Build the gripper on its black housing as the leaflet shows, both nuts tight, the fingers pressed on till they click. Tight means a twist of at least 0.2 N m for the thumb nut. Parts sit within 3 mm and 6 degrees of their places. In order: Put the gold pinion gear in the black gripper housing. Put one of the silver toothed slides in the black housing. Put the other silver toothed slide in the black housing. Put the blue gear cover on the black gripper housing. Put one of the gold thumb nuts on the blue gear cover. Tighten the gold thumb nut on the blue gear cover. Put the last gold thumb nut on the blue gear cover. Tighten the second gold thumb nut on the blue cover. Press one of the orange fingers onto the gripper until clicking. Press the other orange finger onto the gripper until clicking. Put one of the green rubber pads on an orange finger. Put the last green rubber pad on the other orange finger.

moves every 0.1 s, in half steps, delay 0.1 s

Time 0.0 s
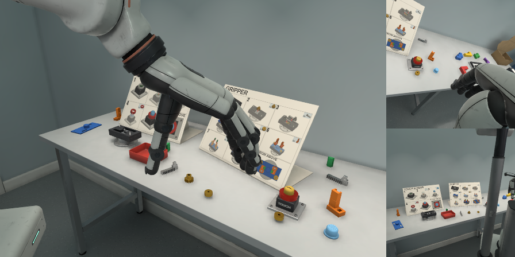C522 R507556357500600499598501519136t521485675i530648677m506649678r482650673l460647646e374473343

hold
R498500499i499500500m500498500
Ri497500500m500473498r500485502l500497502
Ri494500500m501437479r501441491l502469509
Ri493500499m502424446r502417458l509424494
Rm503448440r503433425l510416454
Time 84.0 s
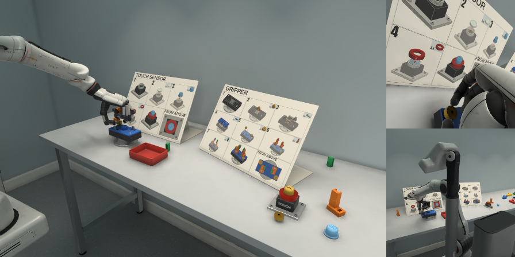C522 R415611549506600501595494532016t524540655i524593656m509562603r486558588l469556580e354512440

R497498482m500500502r500500503l500500502
R512498463r500500503l500500503
R512500455i500495499
R522498471r500499502l501500502
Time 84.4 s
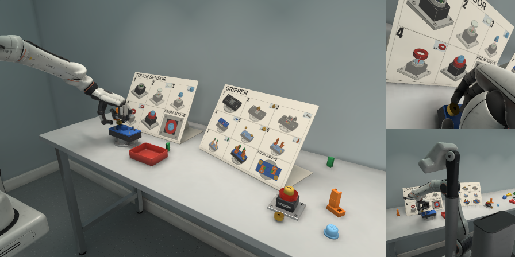C522 R414611546505600501595495532018t524540655i524597657m509561605r486558592l469556583e353510436

R544498498i501494498
R541498519i500498499
R510500529i500501500
R490498534
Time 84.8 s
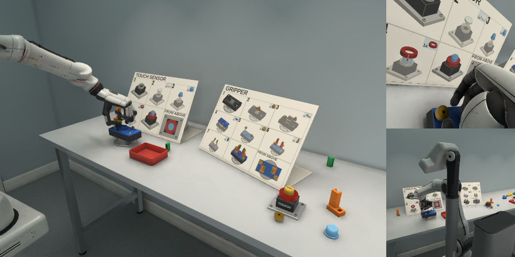C522 R421611546504600501595496532018t522537655i524592656m509561605r486557594l470556585e356512439

R488498539t505504499
R478498526t506507499
R459498499t504509498
R462498476t501504499
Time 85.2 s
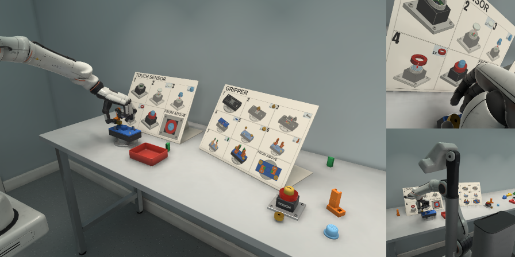C522 R416611552505600501595495532016t525540655i524593656m509561605r486557594l470556585e355512442

R491498467t499500500
R509500461t499498501
R510500454i500496499
R522498471t499499500
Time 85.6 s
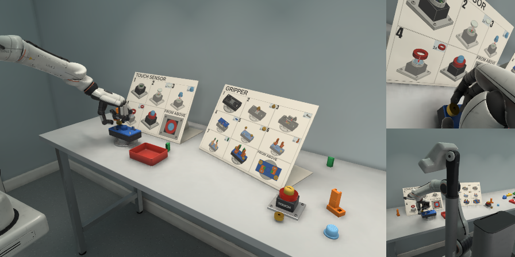C522 R414611546505600501595495532017t525541655i524597657m509561605r486557594l470556585e353510435

R544498500i500494499
R540500521500500500500i500498500
R511500527i500501500
R490498534i500501500
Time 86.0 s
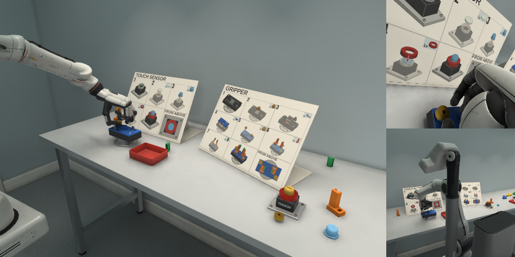C522 R421611546504600501595496532018t522538655i524592657m509561605r486557594l470556585e355512439

R489498541t505504500
R477498528t506507499
R459498499t505509498
R462498476t501504499
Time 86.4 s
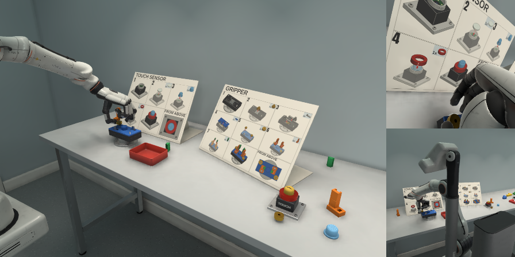C522 R416611552505600501595495532016t525540655i524593657m509561605r486557594l470556585e355512442

R490498465t499500500
R511500462t498498500
R512500455
R522498471i500495498
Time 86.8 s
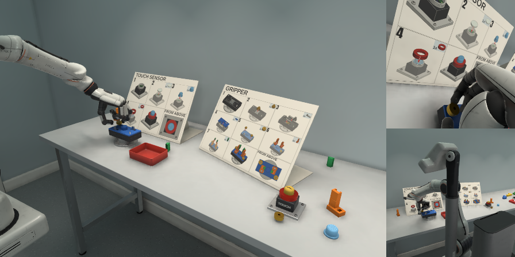C522 R414611546505600502595495532017t525541654i524597658m509561605r486557594l470556585e353510435

R544498498i501495498
R539500519i500498499
R510500529i500500501
R490498534i500501500
